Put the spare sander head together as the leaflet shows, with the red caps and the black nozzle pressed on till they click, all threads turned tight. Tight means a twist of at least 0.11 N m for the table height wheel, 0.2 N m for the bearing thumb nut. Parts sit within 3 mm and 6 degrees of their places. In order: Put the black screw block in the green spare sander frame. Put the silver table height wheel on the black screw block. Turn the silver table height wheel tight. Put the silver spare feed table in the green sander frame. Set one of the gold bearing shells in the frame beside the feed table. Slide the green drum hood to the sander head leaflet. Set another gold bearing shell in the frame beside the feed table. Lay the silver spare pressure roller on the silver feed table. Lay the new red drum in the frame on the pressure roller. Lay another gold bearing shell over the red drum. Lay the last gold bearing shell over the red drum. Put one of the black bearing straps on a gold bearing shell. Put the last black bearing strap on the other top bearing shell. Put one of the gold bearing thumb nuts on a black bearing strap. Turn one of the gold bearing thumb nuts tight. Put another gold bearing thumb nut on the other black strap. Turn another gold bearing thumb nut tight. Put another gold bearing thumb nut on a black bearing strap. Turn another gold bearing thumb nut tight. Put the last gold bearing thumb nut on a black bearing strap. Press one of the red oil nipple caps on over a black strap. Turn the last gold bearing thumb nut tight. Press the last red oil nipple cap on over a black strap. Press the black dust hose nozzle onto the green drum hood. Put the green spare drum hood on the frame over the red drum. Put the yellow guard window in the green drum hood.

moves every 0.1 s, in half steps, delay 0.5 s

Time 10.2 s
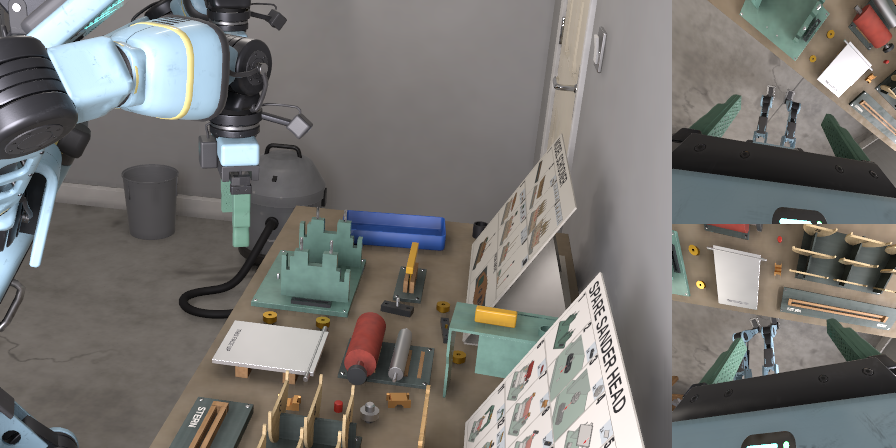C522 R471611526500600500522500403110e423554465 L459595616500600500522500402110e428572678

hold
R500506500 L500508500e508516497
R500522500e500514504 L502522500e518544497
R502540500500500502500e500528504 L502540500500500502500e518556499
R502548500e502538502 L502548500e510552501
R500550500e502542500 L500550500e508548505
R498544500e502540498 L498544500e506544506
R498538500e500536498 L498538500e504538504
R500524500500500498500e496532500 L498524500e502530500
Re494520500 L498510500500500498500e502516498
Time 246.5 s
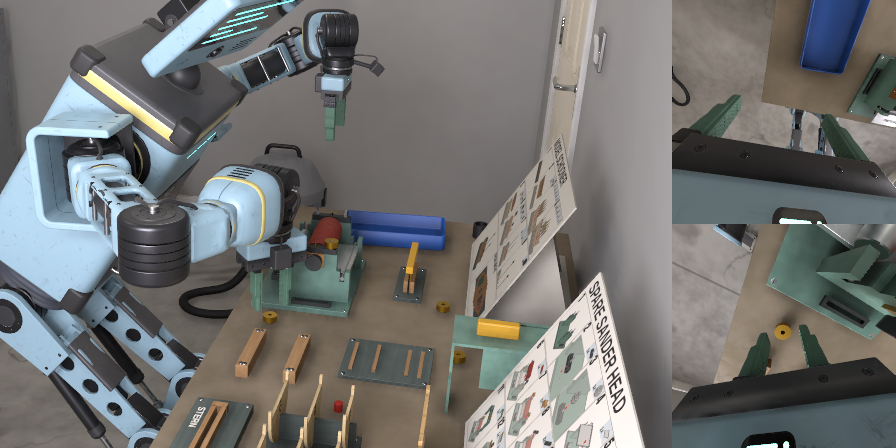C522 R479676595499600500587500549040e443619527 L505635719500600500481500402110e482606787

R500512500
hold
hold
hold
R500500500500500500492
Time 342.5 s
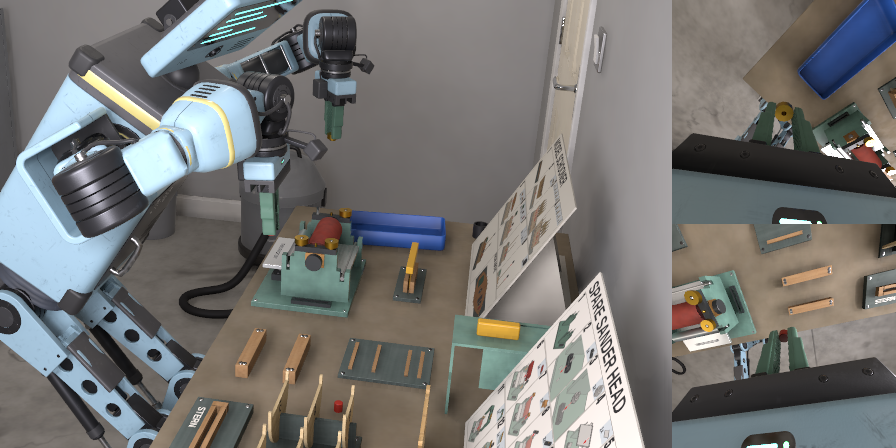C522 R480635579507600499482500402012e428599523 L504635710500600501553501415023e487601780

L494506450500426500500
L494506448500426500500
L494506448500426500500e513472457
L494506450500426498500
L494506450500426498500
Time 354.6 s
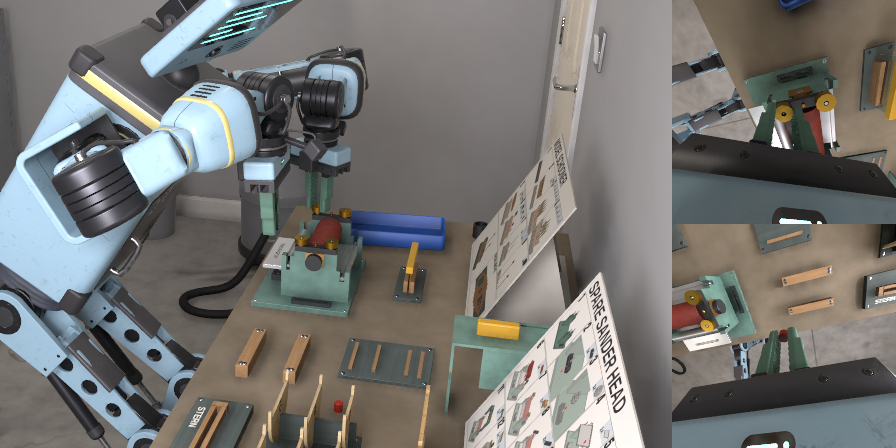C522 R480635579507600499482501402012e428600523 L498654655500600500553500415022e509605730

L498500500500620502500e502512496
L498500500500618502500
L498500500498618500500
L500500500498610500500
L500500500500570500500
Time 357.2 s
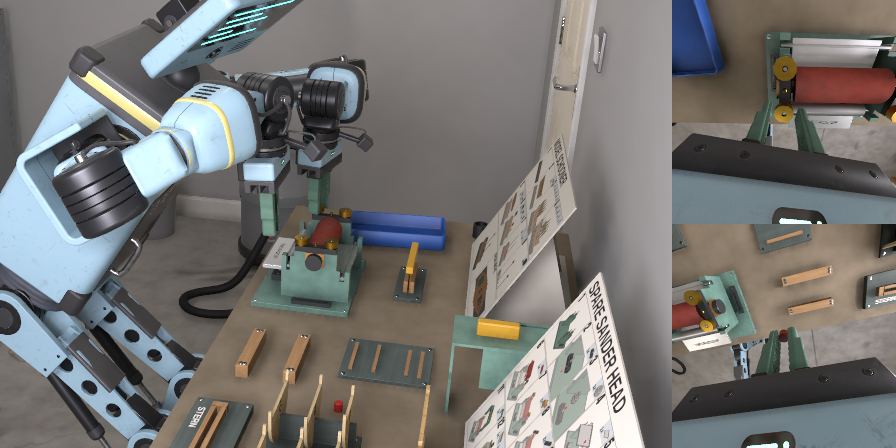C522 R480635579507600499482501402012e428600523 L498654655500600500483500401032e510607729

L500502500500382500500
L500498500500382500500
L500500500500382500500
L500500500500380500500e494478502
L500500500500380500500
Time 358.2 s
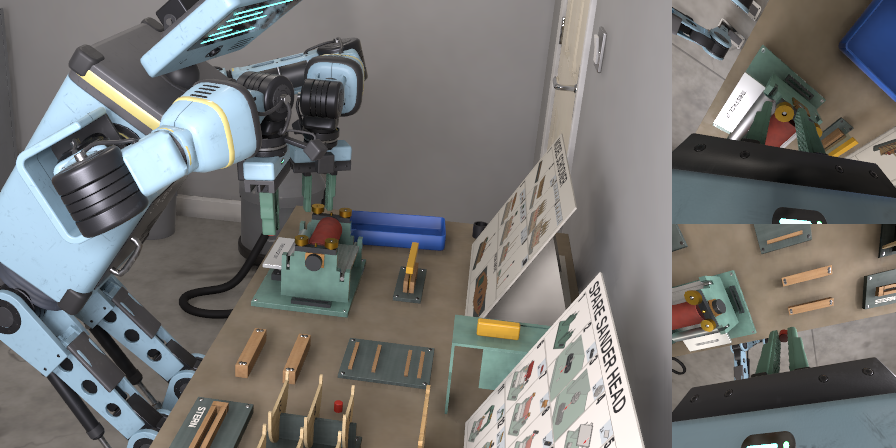C522 R480635579507600499482501402012e428599523 L498654655500600500588500548032e507597730

L500500500500382500500e488470497
L500500500500382500500
L500498500500382500500
L500500500500390500484e483466493
L500500500500430502500
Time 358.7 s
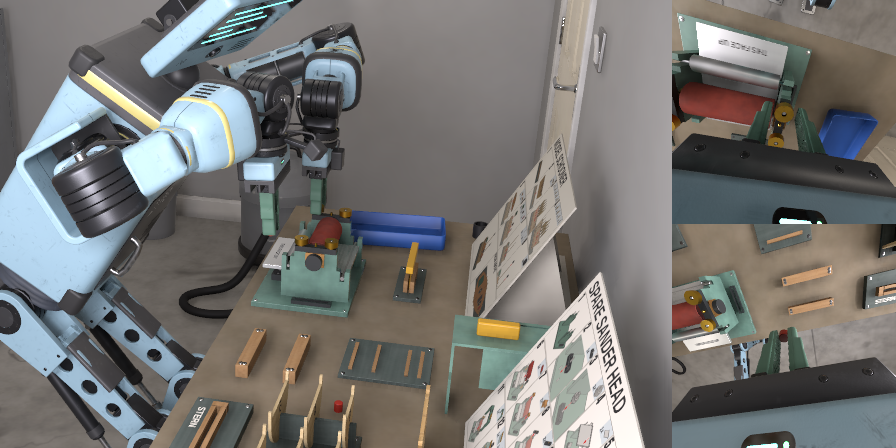C522 R480635579507600499482501402012e428600523 L498654655500600500496500600032e505590730

hold
L500498500500496500500
L500498500500508500500
L500498500500550500500
L500498500500594500490
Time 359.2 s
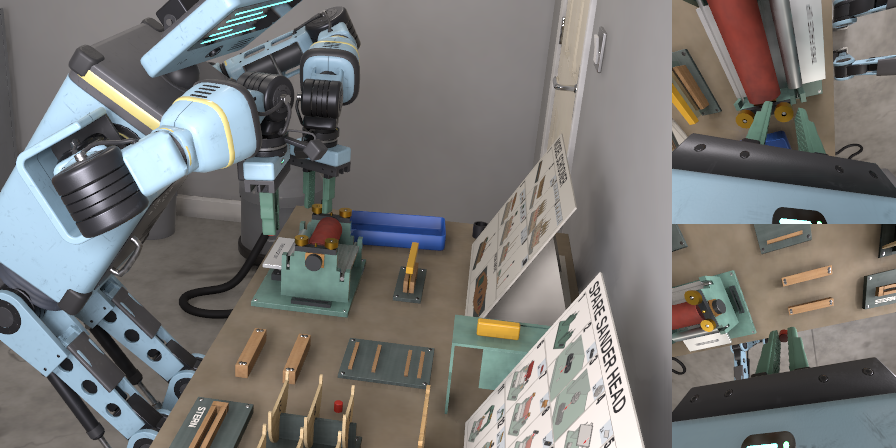C522 R480635579507600499482501402012e428599523 L498654655500600500411500546024e501582729

L500498500500614500500
L500498500500618500500
L500498500500620500500e510524503
L500498500500618500500
L500498500500618500500
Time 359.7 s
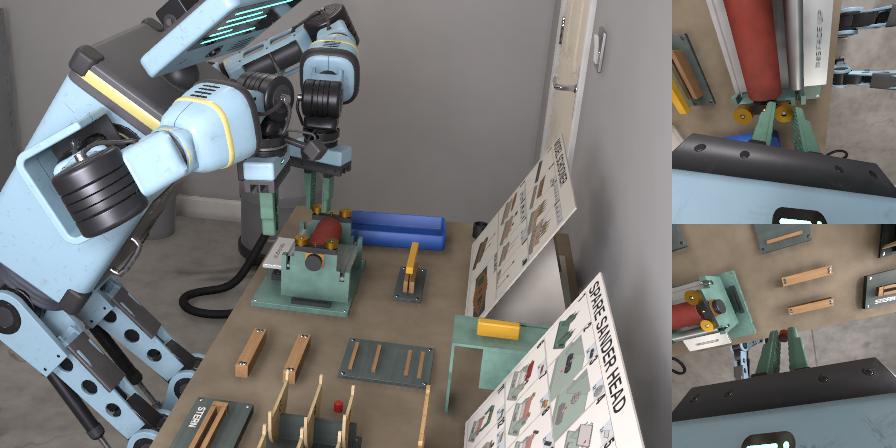C522 R480635579507600499482501402012e428599523 L498655655500600500431500572024e503585729

L500498500500620500500
L500498500498620500500e508526501
L500498500498618500500
L500498500500618500500
L500498500500618500500e506520500
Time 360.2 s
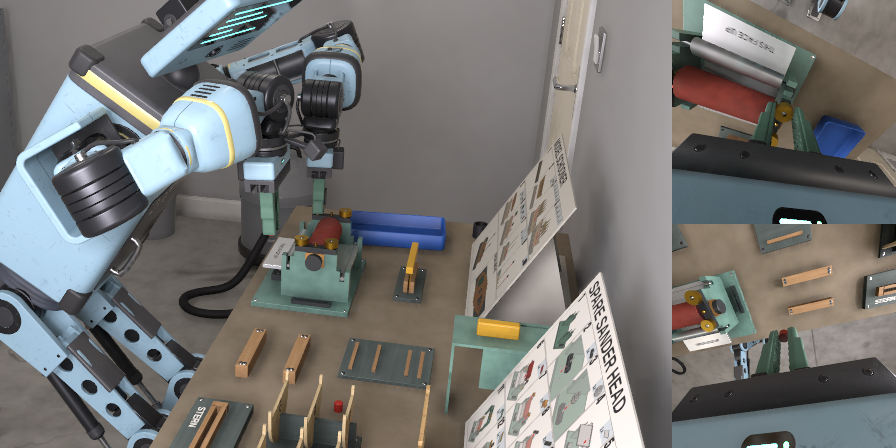C522 R480635579507600499482501402012e428599523 L498655655500600500523500597024e506593730

L500498500500618500500
L500498500498620500500
L500498500498620500500e504520500
L500498500500618500500
L500498500500618500500
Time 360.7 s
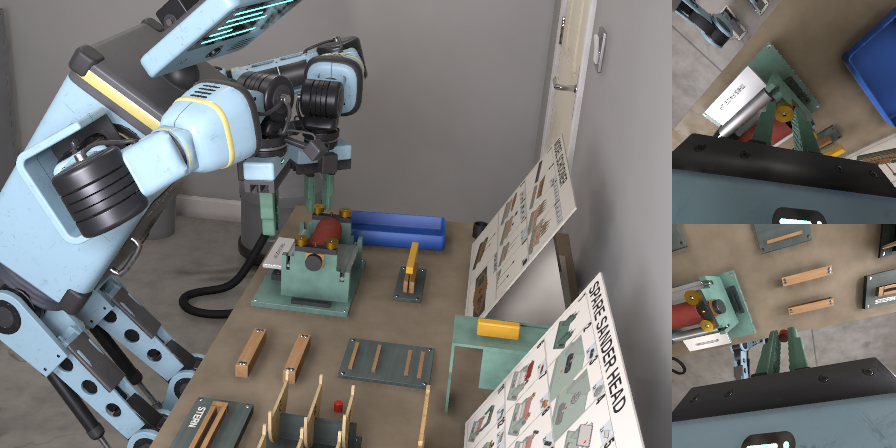C522 R480635579507600499482501402012e428599523 L498655655500600500598500522024e508600730

L500498500500618500500e504516500
L500498500500618500500
L498498500500620500500
L498498500500618500500e504510498
L498498500500618500500
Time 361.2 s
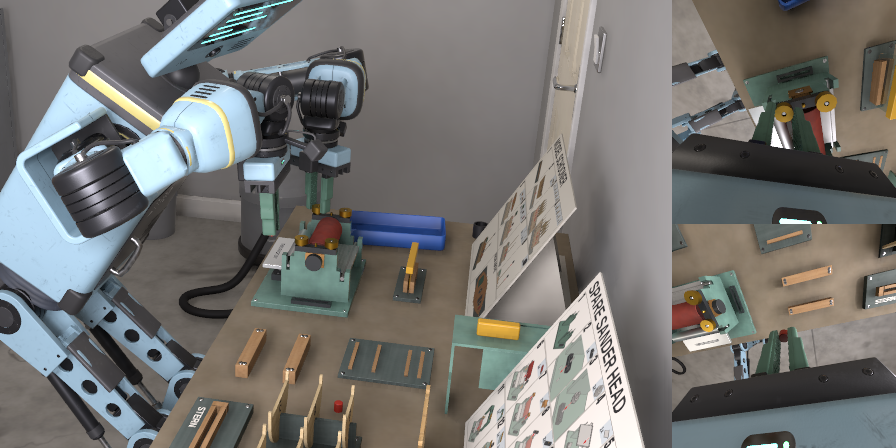C522 R480635579507600499482501402012e428600523 L498655655500600500562500421024e509606730

L498498500498620500500
L500498500498618500500
L500498500500618500500e502512500
L500498500500610500500
L500498500500570500500
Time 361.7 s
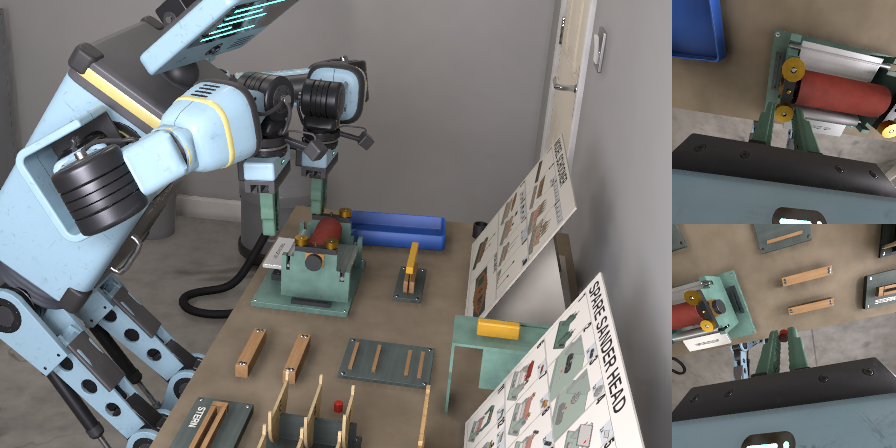C522 R480635579507600499482501402012e428600523 L498655655500600500457500410024e510610729

L500498500500526500500
hold
hold
hold
hold
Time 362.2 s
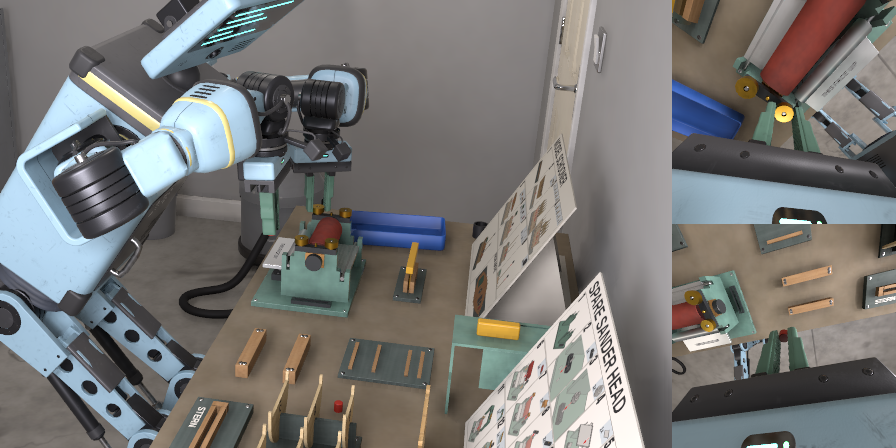C522 R480635579507600499482501402012e428600523 L498655655500600500400500492024e511614729

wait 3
L500496500500500500515
L500496500500500500509
hold
hold
L500502500500472500500
L500502500500426500500e496474502
L500500500500394500500e494454506
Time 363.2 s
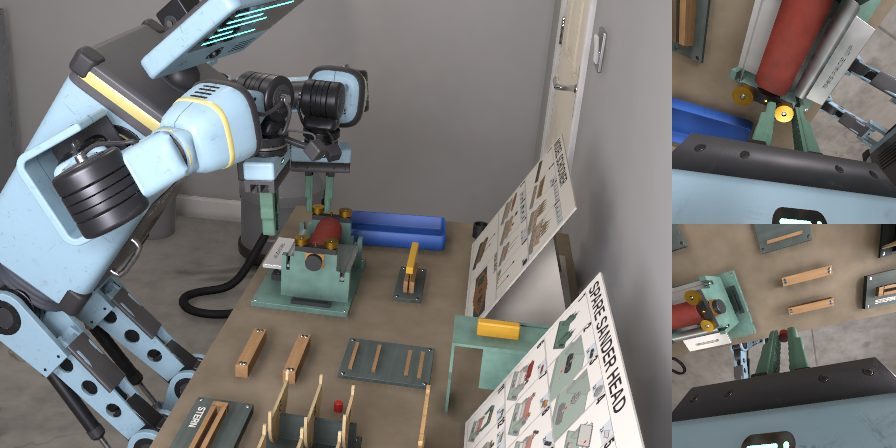C522 R480635579507600499482501402012e428600523 L498654655500600500400500497033e511614728

L500500500500382500500
L498502500500380502500e496478506
L500500500500382502500
L500500500500382500500e494474502
L500500500500382500500
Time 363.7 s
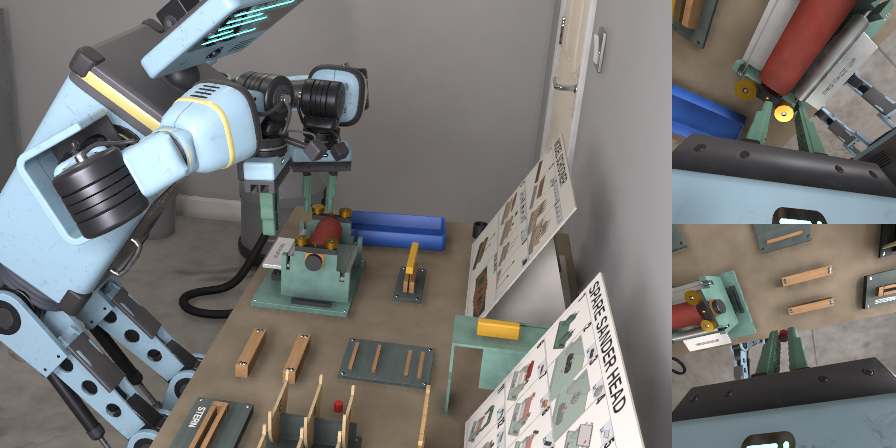C522 R480634579507600499482501402012e428599523 L498654655500600500408500462033e510608729

L500498500500382500500
L500498500500382500500
L500500500502384502500
L500500500500388500500
L500500500500390500500
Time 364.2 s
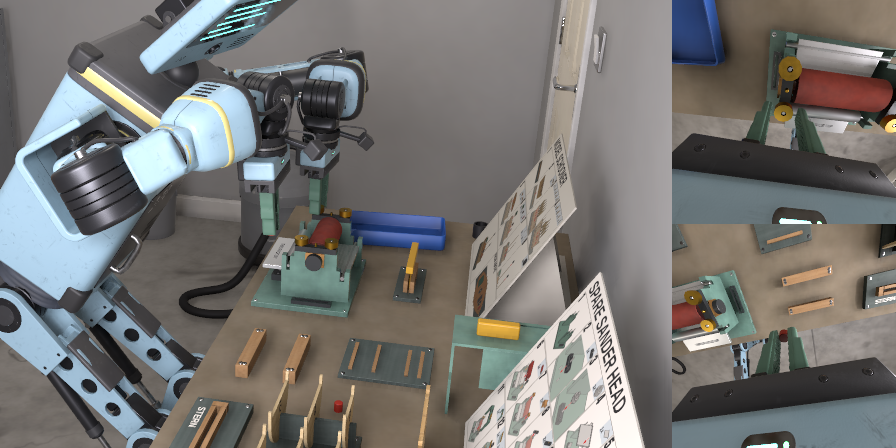C522 R480635579507600499482501402012e428600523 L498655655499600500494500400033e509603730

L500500500500386500500
L500500500500382500500
L500500500500382500500
L500500500500382500500e490470499
L500500500500382500500
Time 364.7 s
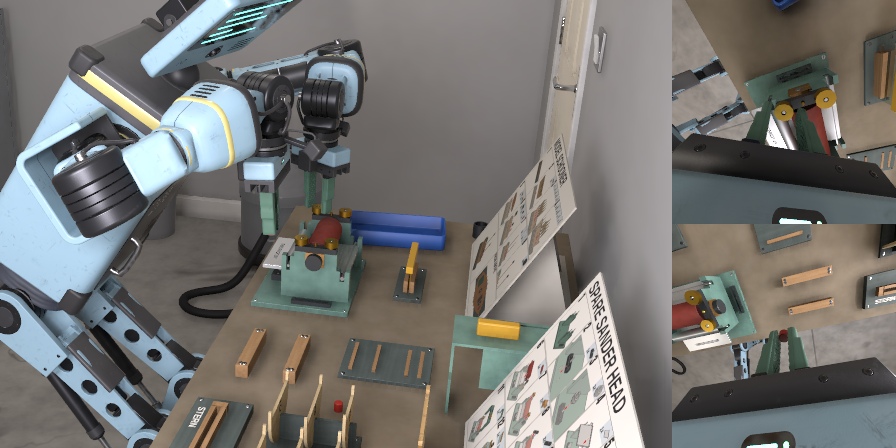C522 R480635579507600499482501402012e428600523 L498654654500600500586500448033e508598730

L500500500500382500500
L500500500502382500500
L500500500500382500500e488470495
L500500500500382500500
L500500500500382500500e484464495
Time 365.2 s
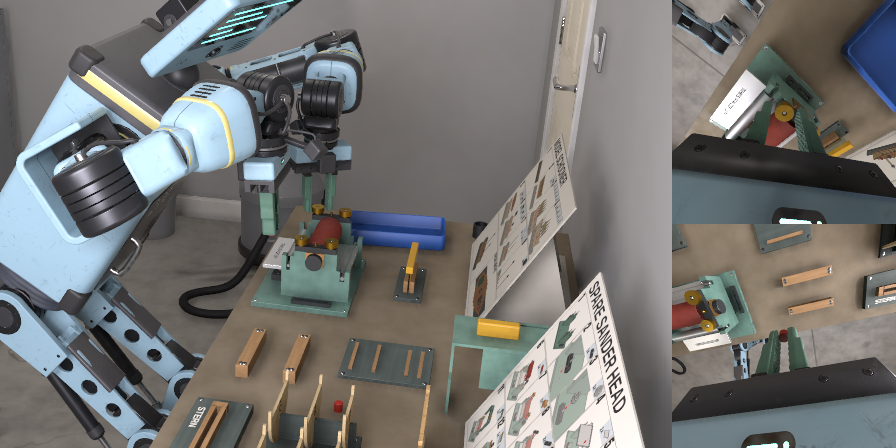C522 R480635579507600499482501402012e428599523 L498654654500600500585500553033e506592730

L500500500500382500500
L500498500500382500500
L500500500500382500500
L500500500500400500484
L500500500500444500500
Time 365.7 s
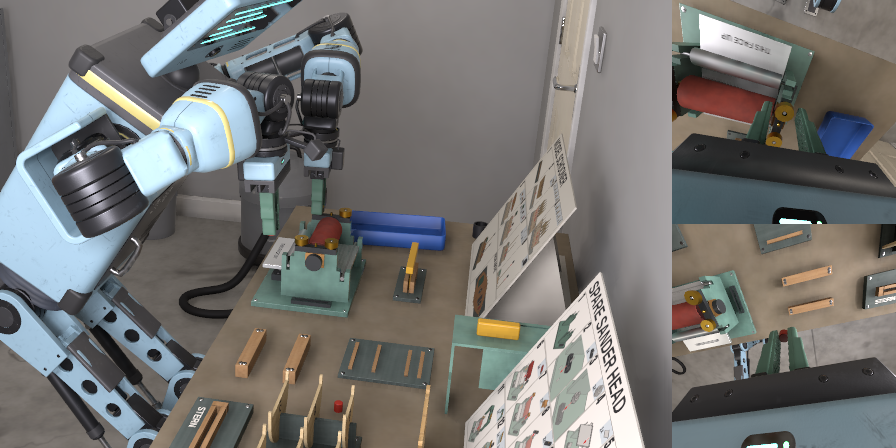C522 R480635579507600499482501402012e428599523 L498655654500600500489500599033e502584729

hold
hold
L500500500500520500500
L500500500500564500500e508514505
L500500500500602502490
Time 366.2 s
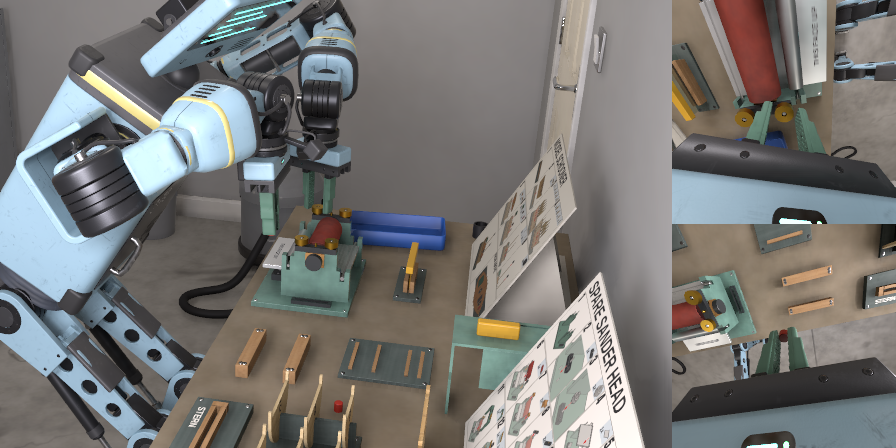C522 R480635579507600499482501402012e428599523 L498654654500600500410500543024e498577727

L500500500500616502500
L502500500500618500500
L502500500500618500500e514530505
L502500500500618500500
L502500500498620500500
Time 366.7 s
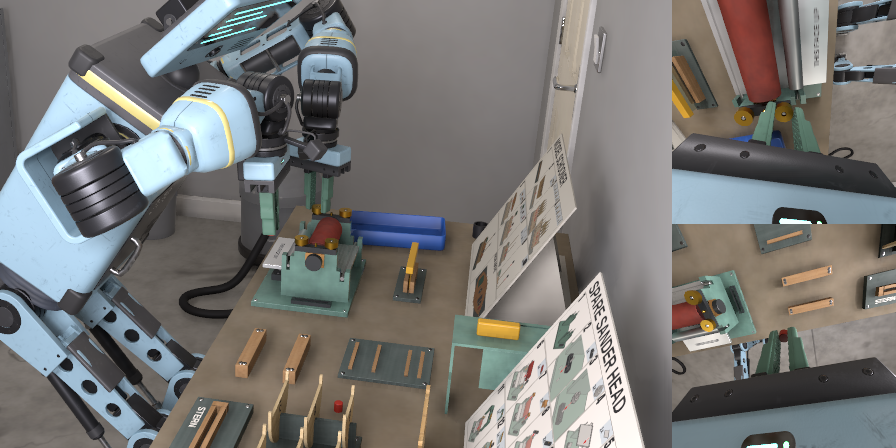C522 R480635579507600499482501402012e428599523 L498654655500600500428500569024e500580728

L502500500498620500500e510526503
L500500498498618500500
L500500498498618500500
L500500498498618500500
L500500498498618500500e506520502
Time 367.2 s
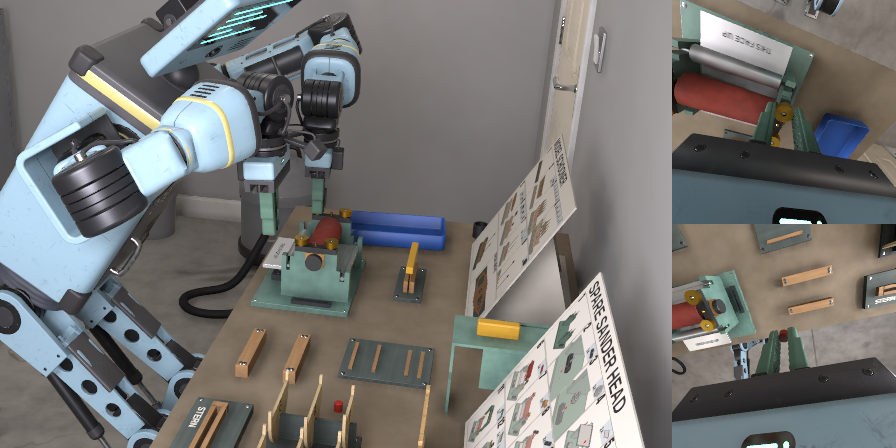C522 R480635579507600499482501402012e428599523 L498655655500600500530500595024e505590730

L500500498498620500500
L500500498498620500500
L500500498500618500500
L500500498500618500500e506522496
L498500498498618500500
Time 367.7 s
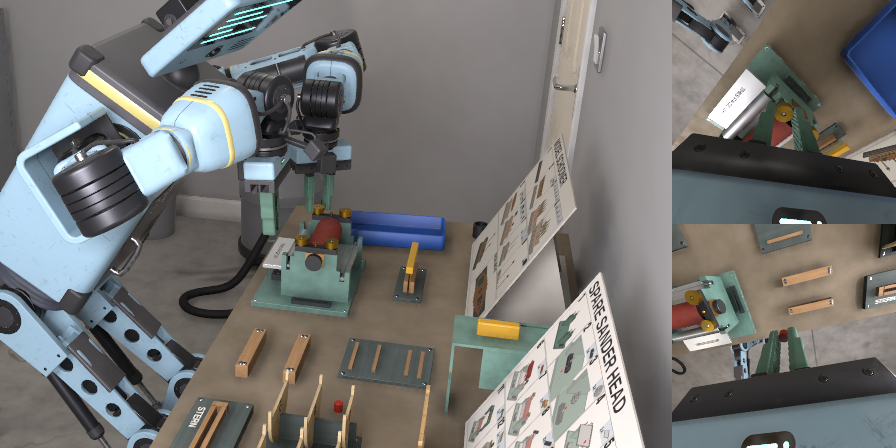C522 R480635579507600499482501402012e428600523 L498655655500600500599500515024e507596730

L498500498498618502500e504518500
L498500498500620502500
L498500498500620500500
L498500498498618500500e504518498
L498500500498618500500
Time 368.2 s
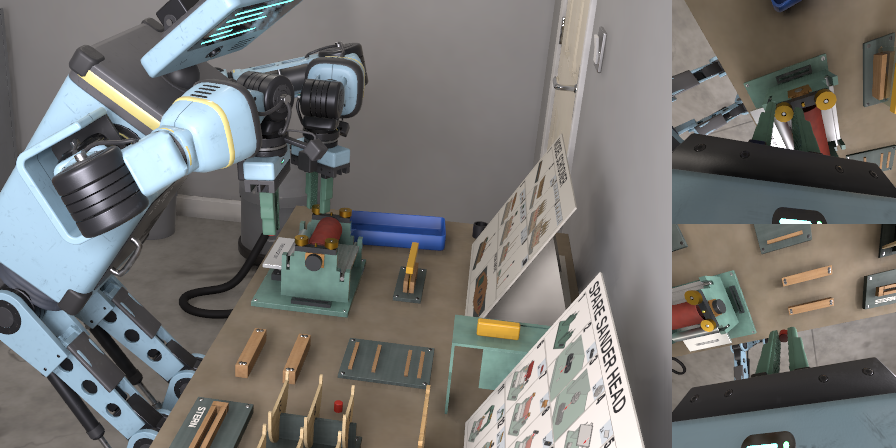C522 R480635579507600499482501402012e428600523 L498655655500600500557500418024e509603730

L498500500500620500500
L498500500500620500500e502512496
L498500500500618500500
L498500500500600500500
L500500500500556500500
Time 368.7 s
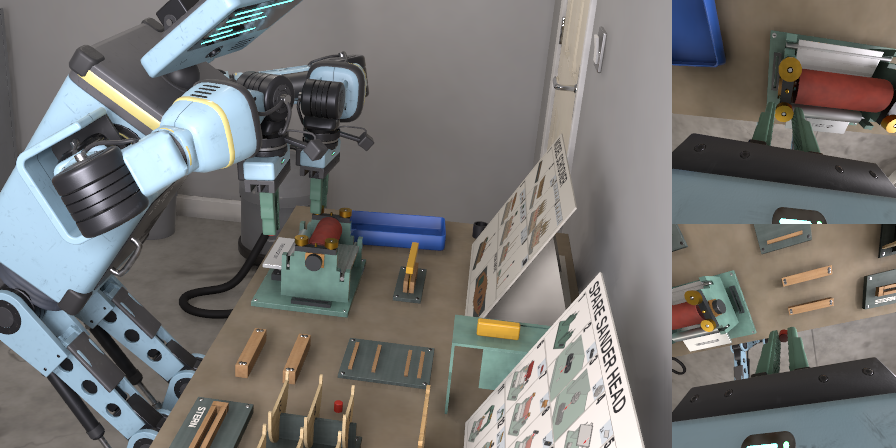C522 R480634579507600499482501402012e428599523 L498655655500600500451500413024e510608730

hold
hold
hold
hold
hold
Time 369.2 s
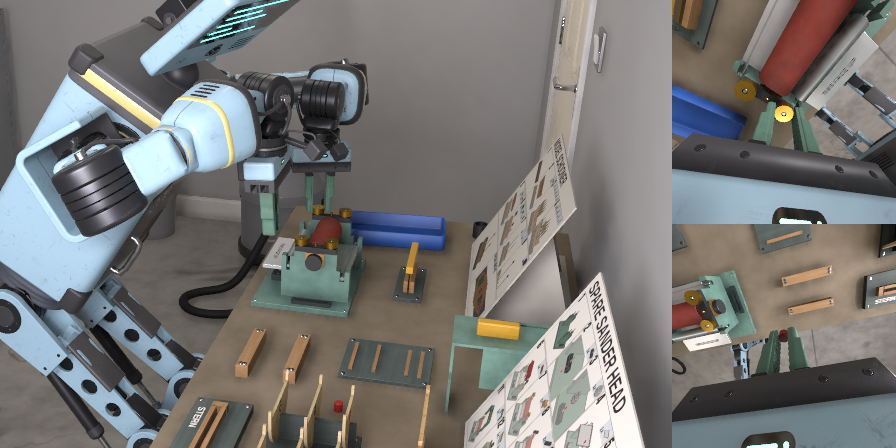C522 R480635579507600499482501402012e428599523 L498655655500600500400500495024e510611729

L500502500
hold
hold
L500502500500500500514
L500502500500500500509
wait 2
L500500500500482500500
L500500500500438500500
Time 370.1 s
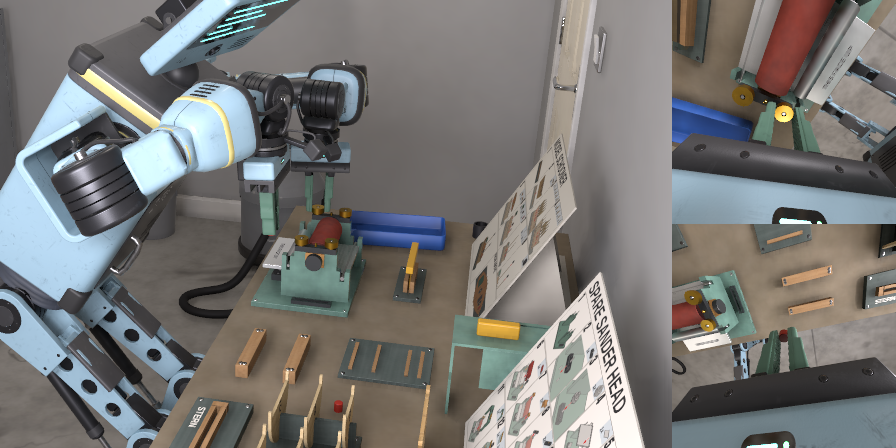C522 R480635579507600499482501402012e428599523 L498655655500600500400500497031e510611729

L500500500500402500500e498484502
L500500500500388500500
L500498500500384500500
L500498500500384502500e496480506
L500500502500386502500
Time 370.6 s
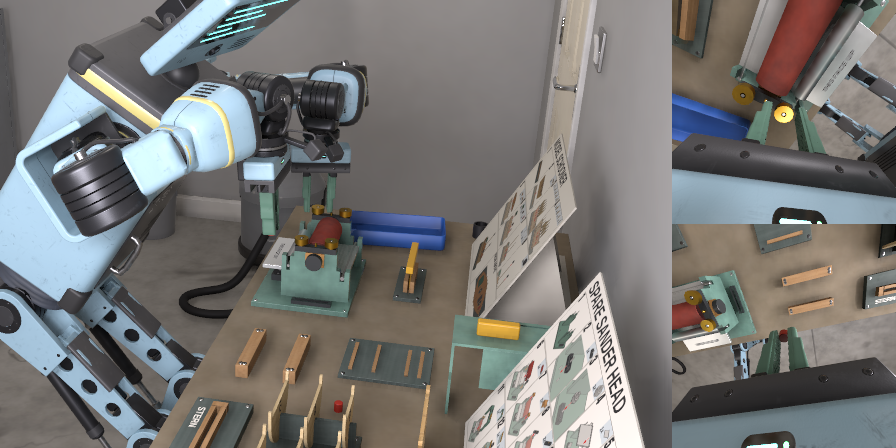C522 R480635579507600499482501402012e428599523 L498655654500600500403500476033e510611729

L500500500500386500500
L502500500500386500500
L500500500500386500500e496482504
L500500500500384500500
L500500500500384500500
